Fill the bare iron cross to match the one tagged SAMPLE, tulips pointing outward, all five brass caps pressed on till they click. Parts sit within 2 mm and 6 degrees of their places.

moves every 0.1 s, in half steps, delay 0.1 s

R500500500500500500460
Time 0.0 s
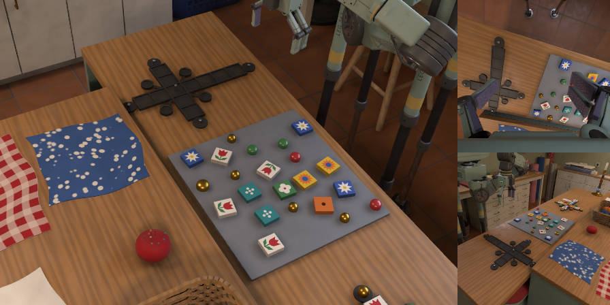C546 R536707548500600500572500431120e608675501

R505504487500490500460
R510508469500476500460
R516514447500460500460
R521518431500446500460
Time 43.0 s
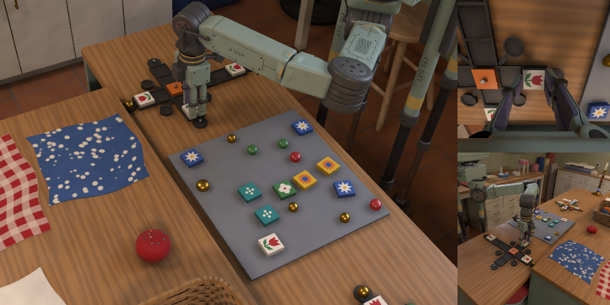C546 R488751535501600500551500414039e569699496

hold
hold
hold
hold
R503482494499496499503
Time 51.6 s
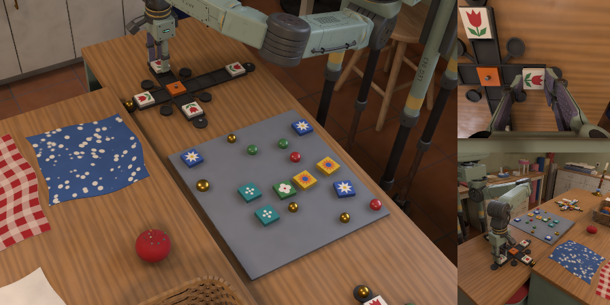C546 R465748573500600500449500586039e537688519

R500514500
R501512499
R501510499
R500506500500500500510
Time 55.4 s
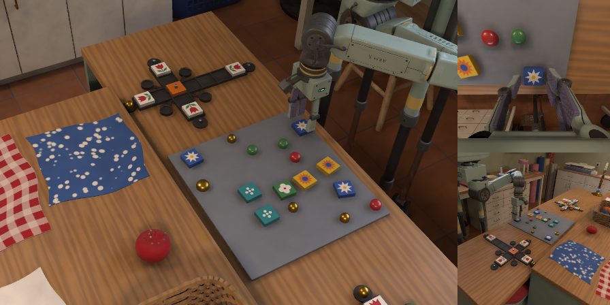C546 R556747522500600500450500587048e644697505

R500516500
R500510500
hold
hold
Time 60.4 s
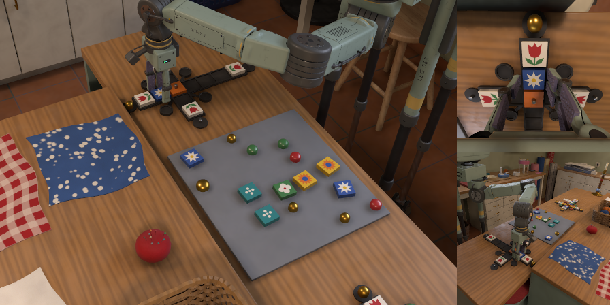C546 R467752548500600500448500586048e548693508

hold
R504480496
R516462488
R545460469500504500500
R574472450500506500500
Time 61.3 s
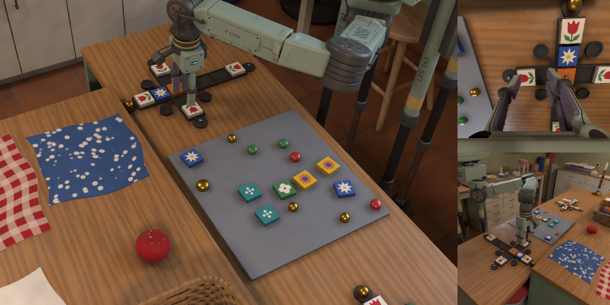C546 R486743535499600500453500588048e569688499

R593500436500508497500
R593500436500508497500
R594500434501508499500
R596500436500508500500
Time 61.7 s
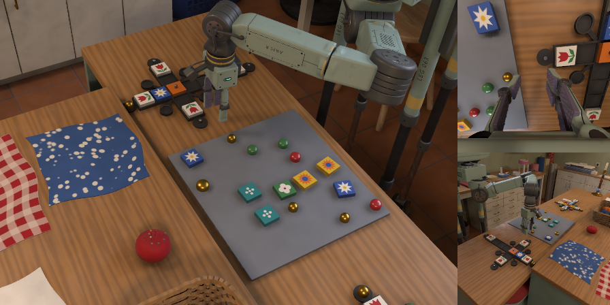C546 R506743522500600500459500591048e592691494

R594502437499508499500
R593500436500508497500
R593500436501508499500e597528514
R592500437500508500500e593524520
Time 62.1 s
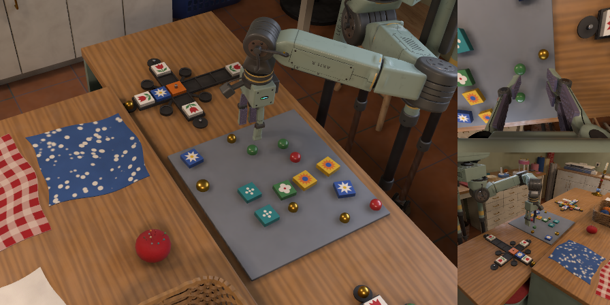C546 R527743508500600500464500593048e616694494

R593502436499508499500e593488536
R593500436500508497500e589484540
R592500437500506497500
R593502436500506500500
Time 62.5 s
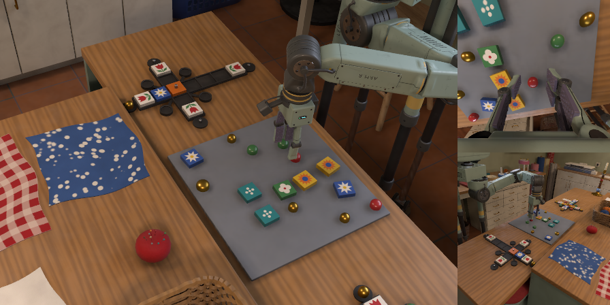C546 R547743494500600500470500595048e636695501

R590504438500508500500e569502542
R587504441499508499500e558484545
R574506450499506499500e544490536
R561510457499504499500
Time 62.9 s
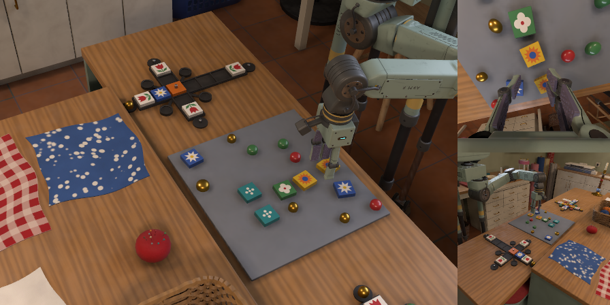C546 R566743481500600500475500597048e651696510

R541516470499504499500
R523518484
R509510495
hold
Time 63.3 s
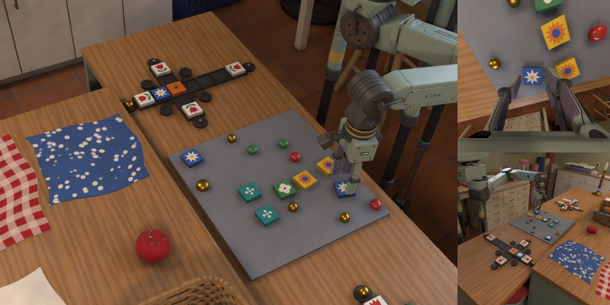C546 R576746474500600500478500598048e656698514

R500500500500500500500
hold
R500502500
R500510500
R499520499
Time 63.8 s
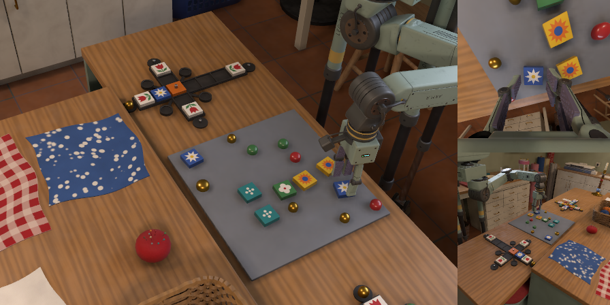C546 R576747474500600500478500598048e657698514

R499520499
R500514500
R500508500
hold
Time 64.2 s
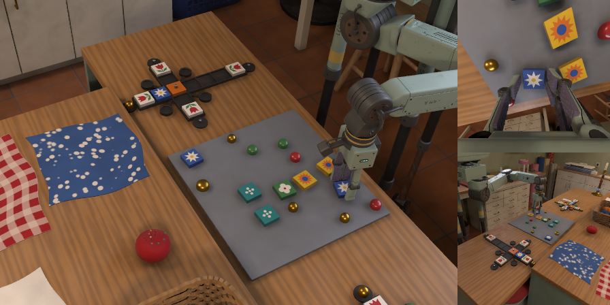C546 R576751474500600500478500598048e657700514

R500502500
R500500500500500500460
R500500500500500500460
R500500500500500500460
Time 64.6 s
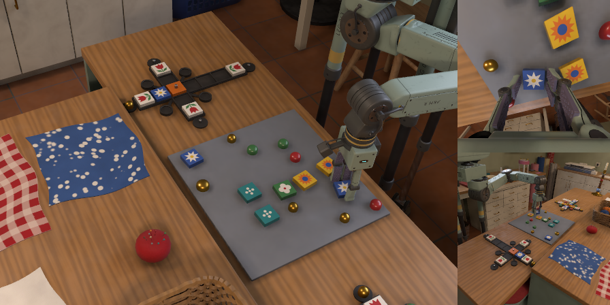C546 R576751474500600500478500598045e657700514

R500500500500500500460
R500500500500500500490
R500500500500500500490
R500500500500500500490
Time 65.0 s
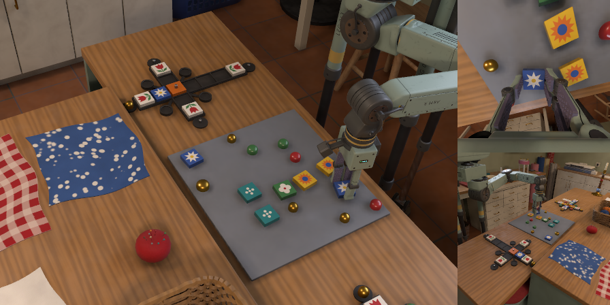C546 R576751474500600500478500598039e657700514

hold
hold
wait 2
R497480503
R491460508500498500500
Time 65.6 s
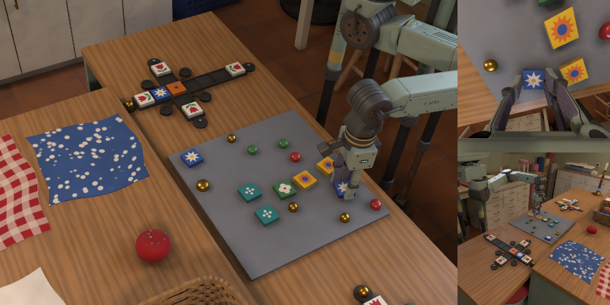C546 R576751474500600500478500598039e657700514

R466458531500496500500
R443468556500494500500
R428478569500494500500
R424486574501492499500
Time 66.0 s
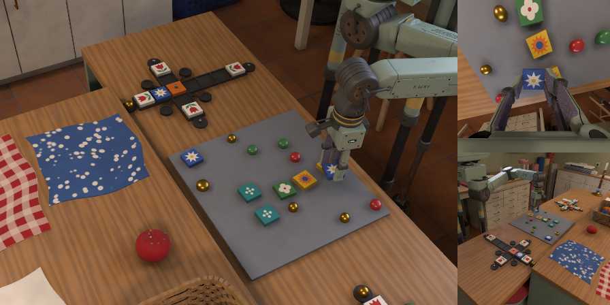C546 R567743482500600499475501597039e653695512

R422492575501492501500
R419496578501492501500
R421498576501492501500
R421500576501492501500
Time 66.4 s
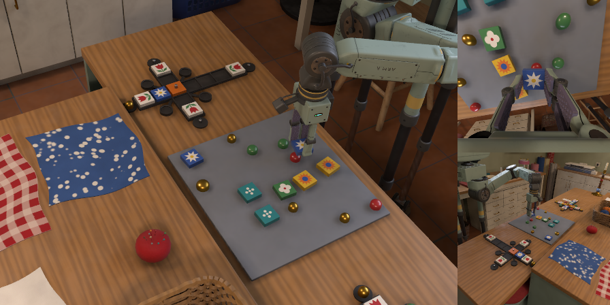C546 R551741498500600500469500595039e642689506

R422500575501492501500
R422500575501492501500e415482476
R421500573500492500500e406508467
R421500573500492500500e399510471
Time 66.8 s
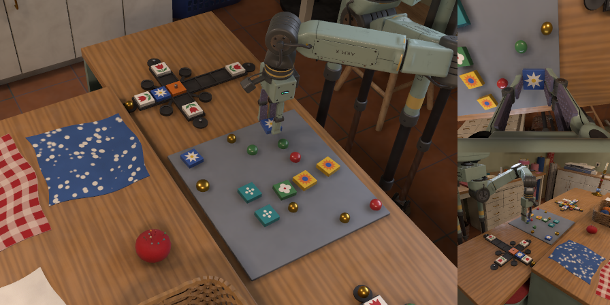C546 R533741515500600500463500593039e625683501

R421500573501492501500e402498482
R421500576501492501500e393508485
R421500576501492501500e391510492
R421502576500492500500e391494506
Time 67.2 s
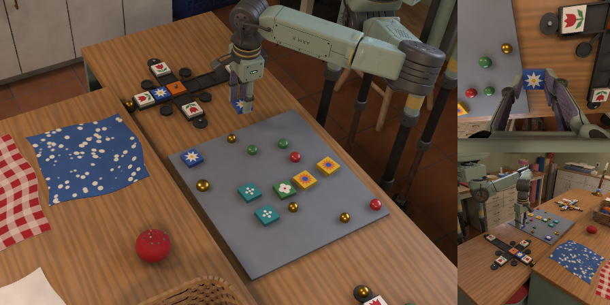C546 R514741533500600500457500590039e596685495

R422502575499494501500e396490515
R422502575500494503500e390516514
R424508571501492501500e395522519
R430512568501492501500e404514526
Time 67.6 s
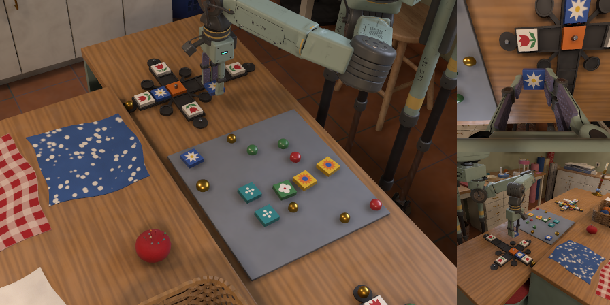C546 R499742547501600500453500588039e578685498

R440514559500494503500
R454518545500496503500
R471524527
R484524512500498500500
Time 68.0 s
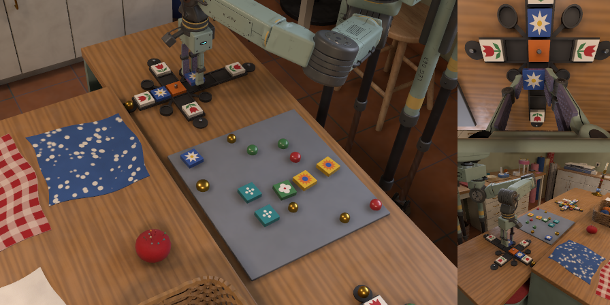C546 R487745559500600500449500586039e560687504

R496516504
hold
hold
hold
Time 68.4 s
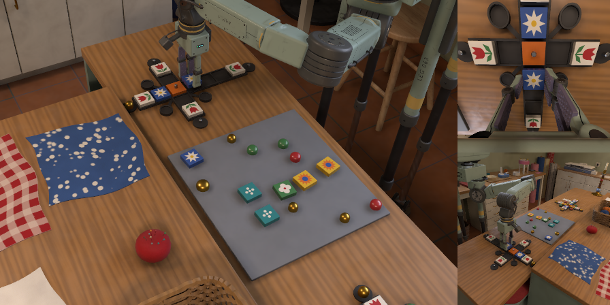C546 R486748560500600500448500586039e557688504

R499504499
R499510499501502501500
R499514499
R500514500
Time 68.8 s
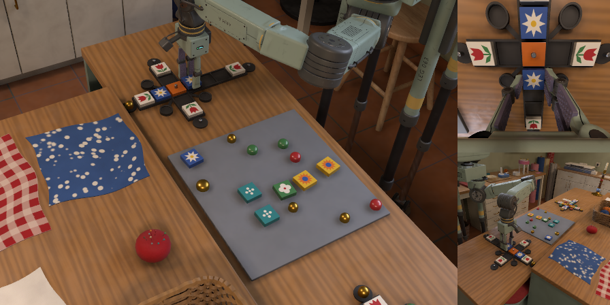C546 R486750560500600500449499586039e557689504

R500510500
R500506500500500500510
R500502500500500500509
hold
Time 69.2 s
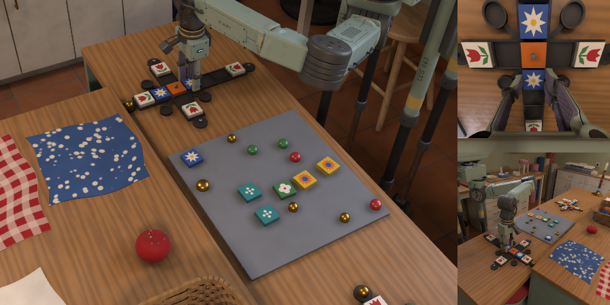C546 R486752560500600500449499586041e557690504

hold
hold
hold
R502480493
R501462480500498500500
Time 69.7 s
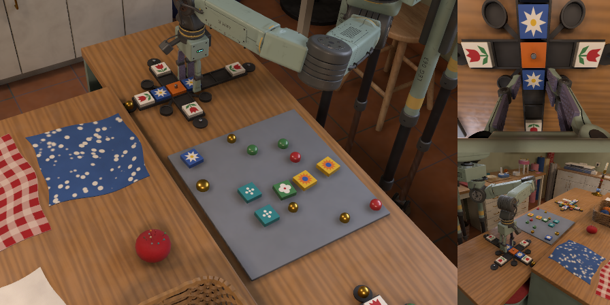C546 R486750559499600500449499586048e558689504

R502460449500496500500
R503470418500496500500
R507482398500496500500
R505490394500496500500
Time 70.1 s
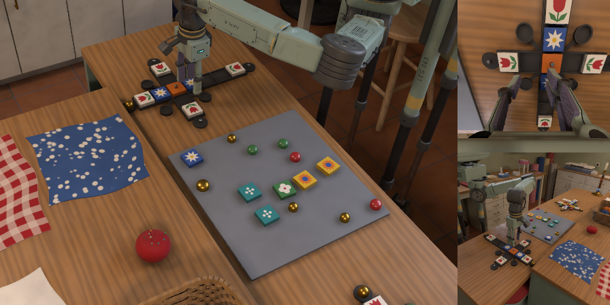C546 R487744546499600500447499585048e564688502

R505496391499494499500
R506498388499494499500
R504500390
R505502391499496501500
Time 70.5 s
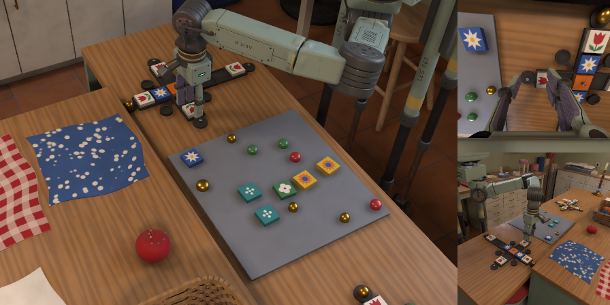C546 R488743523500600501444499583048e573689498

R507504396499494499500
R505504400499494499500
R503506415
R504510431499498501500
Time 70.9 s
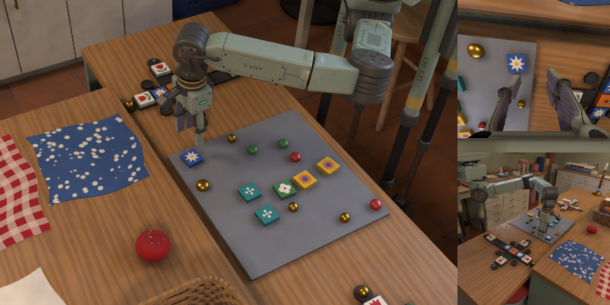C546 R489743501500600501441500581048e578692496

R502516455
R501518475
R500512492
hold
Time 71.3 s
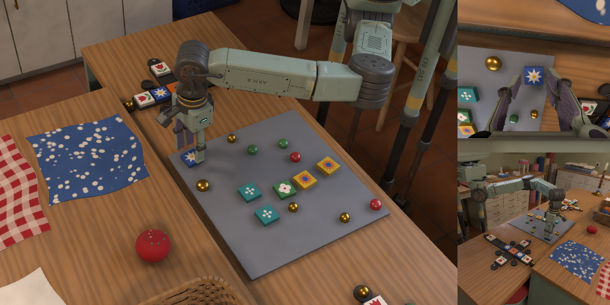C546 R490747492500600501440500580048e579694495

hold
hold
R500510503500498500500
R500520503
R500520503
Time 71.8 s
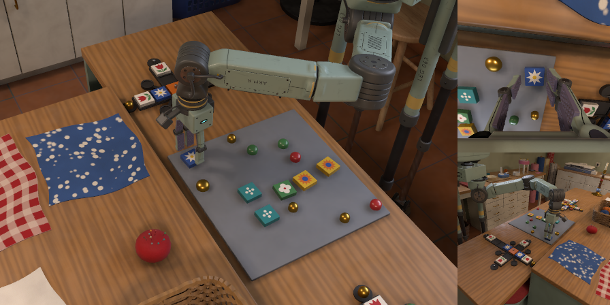C546 R490748493500600500440500580048e580695494

R501514501
R500508500
R500506500
hold
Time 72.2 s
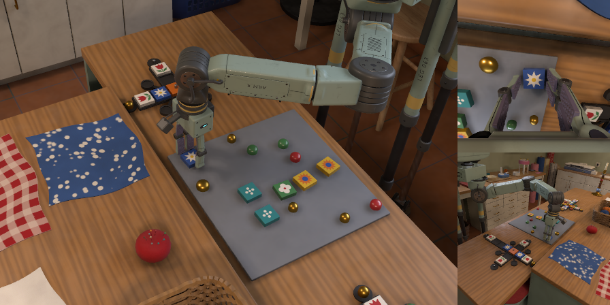C546 R490751493500600500440500580048e580696494

R500500500
R500500500500500500460
R500500500500500500460
R500500500500500500460
